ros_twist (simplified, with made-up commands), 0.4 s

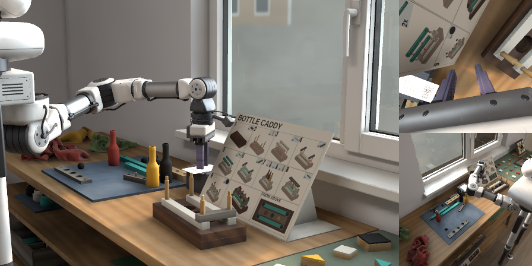R 714 -153 131, -1 0 -100, -76 -65 1, 37. Base. Camera -248 -1573 538, 55 82 -18, 83 -56 0

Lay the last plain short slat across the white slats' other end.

twist: {linear: {x: 0.107, y: 0.203, z: -0.031}, angular: {x: 0.00, y: -0.01, z: -0.60}}
gripper: {position: 0.037}
cmd_vel: {linear: {x: 0.000, y: 0.000}, angular: {z: 0.000}}
